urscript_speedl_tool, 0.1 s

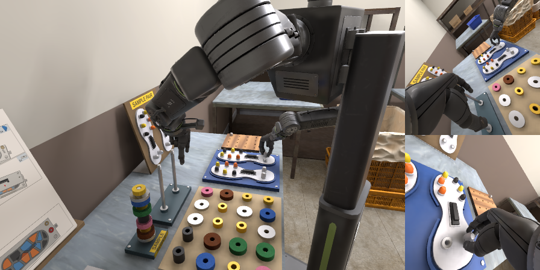R 271 530 985, -1 100 -1, -52 0 86, 14, tips 12 25 104, 20 52 105, 4 53 106, -8 34 48, -19 34 43. L -63 334 629, 0 100 0, -14 0 -99, 38, tips 13 -5 104, 12 -73 105, 5 -36 63, -9 -33 55, -18 -33 50. Base. Camera 572, -1 40 92, 100 3 0

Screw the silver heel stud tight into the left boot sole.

speedl(in_tool([0.004, 0.003, -0.003, -0.01, 0.00, -0.96]), a=5) # right
rq_move(200) # right
set_thumb([0.006, -0.020, 0.002]) # right
set_index([0.000, 0.000, 0.000]) # right
set_middle([0.000, 0.000, 0.000]) # right
set_ring([0.000, 0.000, 0.000]) # right
set_little([0.000, 0.000, 0.000]) # right
speedl(in_tool([0.000, 0.000, 0.000, 0.00, 0.00, 0.00]), a=5) # left
rq_move(136) # left
set_thumb([0.000, 0.000, 0.000]) # left
set_index([0.000, 0.000, 0.000]) # left
set_middle([0.000, 0.000, 0.000]) # left
set_ring([0.000, 0.000, 0.000]) # left
set_little([0.000, 0.000, 0.000]) # left
set_base([0.000, 0.000, 0.00])
